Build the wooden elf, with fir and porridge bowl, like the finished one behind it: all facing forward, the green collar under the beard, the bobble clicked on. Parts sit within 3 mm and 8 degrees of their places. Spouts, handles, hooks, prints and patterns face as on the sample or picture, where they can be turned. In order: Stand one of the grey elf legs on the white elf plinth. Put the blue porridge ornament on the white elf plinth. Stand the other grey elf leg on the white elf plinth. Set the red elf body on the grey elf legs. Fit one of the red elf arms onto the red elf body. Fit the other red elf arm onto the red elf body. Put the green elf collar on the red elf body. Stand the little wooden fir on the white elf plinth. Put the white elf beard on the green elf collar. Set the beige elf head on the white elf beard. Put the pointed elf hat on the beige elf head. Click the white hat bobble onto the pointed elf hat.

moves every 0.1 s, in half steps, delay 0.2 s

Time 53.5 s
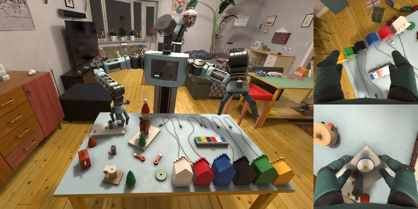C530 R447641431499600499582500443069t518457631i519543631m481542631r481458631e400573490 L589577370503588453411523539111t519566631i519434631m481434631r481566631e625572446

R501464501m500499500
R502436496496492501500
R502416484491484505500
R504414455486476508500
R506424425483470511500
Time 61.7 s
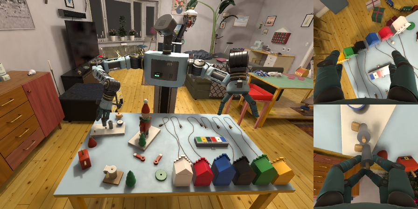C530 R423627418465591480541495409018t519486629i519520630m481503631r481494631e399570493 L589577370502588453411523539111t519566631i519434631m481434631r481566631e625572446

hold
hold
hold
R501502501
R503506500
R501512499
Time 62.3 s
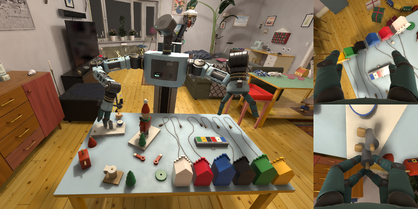C530 R423631420465592481540496408018t519486629i519520630m481503631r481494631e399571493 L589577370503588453411523539111t519566631i519434631m481434631r481566631e625572446

R500514500
R499518501
R500520503t500526486i500456469
R500524503
R499522501
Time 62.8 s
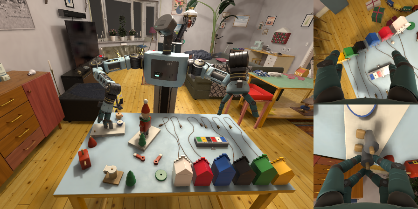C530 R423634420465592481540496408018t519486630i519520630m481503631r481494631e399572493 L589577370503588453411523539111t519566631i519434631m481434631r481566631e625572446

R499516501
hold
R499506501
R499500501
R499498501
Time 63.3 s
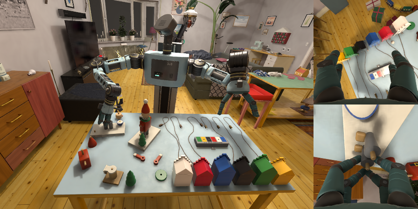C530 R423636420465592480540496408018t518486630i519520630m481503631r481494631e399573492 L589577370502588453411523539111t519566631i519434631m481434631r481566631e625572446

hold
R500500503499500501500
hold
R500500503
hold
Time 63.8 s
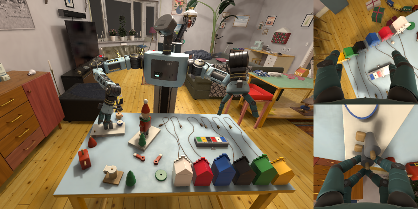C530 R423635420465592481540496408018t518486630i519520630m481503631r481494631e399573493 L589577370503588453411523539111t519566631i519434631m481434631r481566631e625572446

Rt500514494i500475488m500476485r500524485
Rt500501500i500501500m500501500r500501500
Rt500498500i500502500m500502500r500498500
Rt500496500i500504500m500504500r500496500
Rt500489500i500509500m500515499r500485499
Rt500483501i500516500m500523500r500479500
Rt500490501i500510501
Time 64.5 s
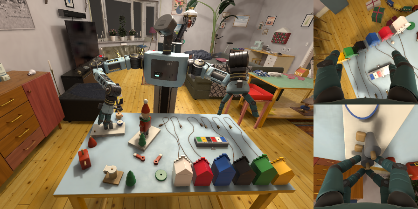C530 R423636420465591480540496408029t518480630i519525630m481510631r481488631e399573493 L589577370503588453411523539111t519566631i519434631m481434631r481566631e625572446

Ri500502501
Rt500501500i500495500
hold
R501492501
R501480501
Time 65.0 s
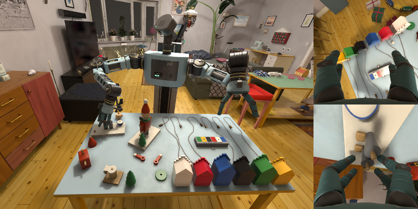C530 R423636420465591480540496408045t518470631i519531631m481529631r481471631e399573493 L589577370503588453411523539111t519566631i519434631m481434631r481566631e625572446

R503460503
R504440504
R506430506e496472501
R506430506
R504440504
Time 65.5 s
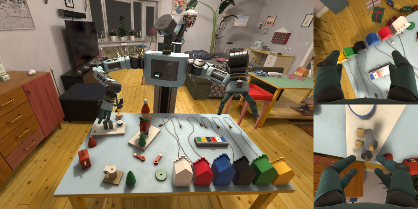C530 R424627420465591480540495409044t518470631i519530631m481529631r481470631e399570493 L589577370503588453411523539111t519566631i519434631m481434631r481566631e625572446

R504454504
R503470503
R501484501
hold
hold
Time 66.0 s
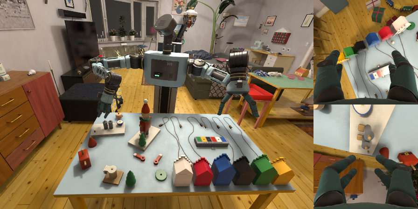C530 R424618420465591480540496409044t518470631i519530631m481529631r481470631e398567493 L589577370503588453411523539111t519566631i519434631m481434631r481566631e625572446

hold
B504497500
B513490500
B526480499
B536473499
B538472499
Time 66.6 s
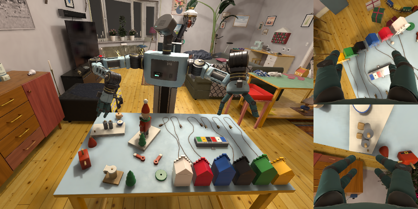C530 R421617417464591480540496408044t518470631i519530631m481529631r481470631e393567488 L585576366502588453411523539111t519566631i519434631m481434631r481566631e619572441

B533476499
B521484499
hold
hold
hold
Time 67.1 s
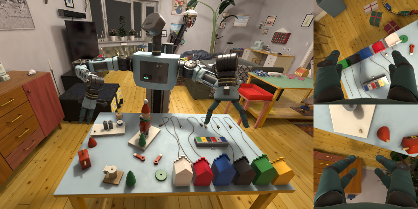C530 R405618404465592481540496408044t518470631i519530631m481529631r481470631e380566478 L569577353503588453411524540111t519566631i519434631m481434631r481566631e607572430

hold
hold
hold
hold
hold
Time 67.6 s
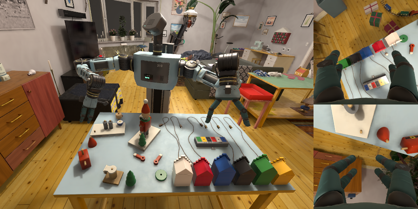C530 R406618405465591481540496408044t518470631i519530631m481529631r481470631e381567478 L570577354502588453411523540111t519566631i519434631m481434631r481566631e607572430

hold
hold
hold
hold
R504498490502508496500t500496500i500503500m500504500r500496500
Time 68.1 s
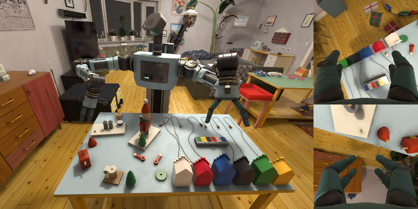C530 R406618405465591480540496408044t518470631i519530631m481529631r481470631e381567478 L570577354502588453411523540111t519566631i519434631m481434631r481566631e607572430

R508498476504518490500t500484500i500515500m500516500r500484500
R512500458506532483500t500482500i500518500m500518500r500482500
R514500445508544476500t500487500
R516500438506552469500
R516498438504558466500
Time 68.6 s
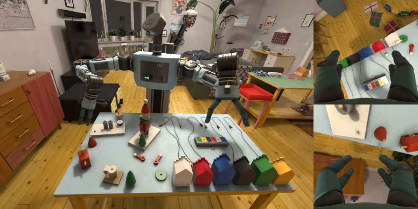C530 R408618401468594487528496404072t518455631i519543631m481543632r481456632e384567470 L570577354502588453411524540111t519566631i519434631m481434631r481566631e607572430

R515498441499560465500
R515498444497562465500
R514500445494560464500
R514502445491560464500
R513502447488560464500
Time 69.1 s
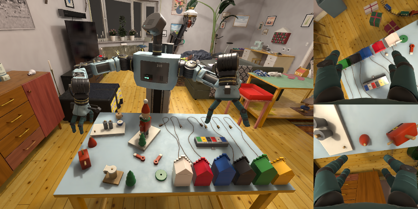C530 R412618388491600499484497401080t518452631i519548631m481548631r481452631e392569460 L570577354502588453411524540111t519566631i519434631m481434631r481566631e607572430

R513500447484562466500e513508485
R513502447482562467500e509508492
R514502445479562470500
R517506442477560473500
R518510441474558475500
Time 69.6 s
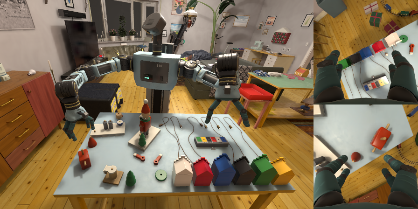C530 R415618375514598489442499419080t518452631i519548631m481548631r481452631e395571457 L570577354502588453411523540111t519566631i519434631m481434631r481566631e607572430

R517520445475550480500
R515528452479540484500
R511534468486524491500
R506532483
R503522494
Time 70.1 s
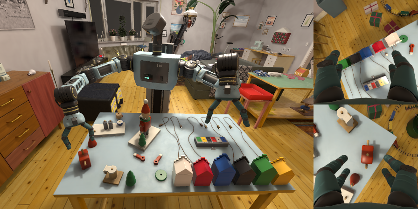C530 R419622363522592468416501445080t518452631i519548631m481548631r481452631e396576456 L570577354502588453411523540111t519566631i519434631m481434631r481566631e607572430

hold
hold
R500500503
hold
hold
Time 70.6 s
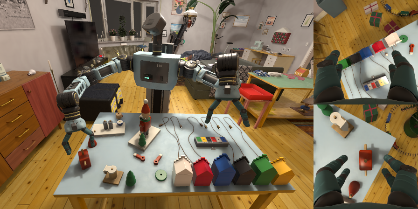C530 R420626361521591465415500448080t518452631i519548631m481548631r481452631e397578456 L570577354502588453411523540111t519566631i519434631m481434631r481566631e607572430

R503516500t500505500i500494500m500496500r500504500
R503536497
R506558494t500505500m500495500
R504566493t500505500i500495500m500495500r500504500
R506560494t500505500i500495500m500495500r500504500
R503546497t500505500i500495500m500495500r500504500
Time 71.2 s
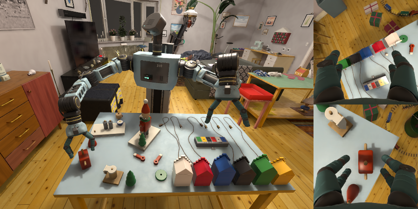C530 R421634360521591466415500448068t518458631i519542631m481543631r481456631e399581455 L570577354502588453411523540111t519566631i519434631m481434631r481566631e607572430

R503526500t500505500i500495500m500495500r500504500
Rt500505500i500495500m500495500r500504500
Rt500505500i500495500m500495500r500504500
Rt500505500i500495500m500495500r500505500
Rt500505500i500495500m500495500r500505500
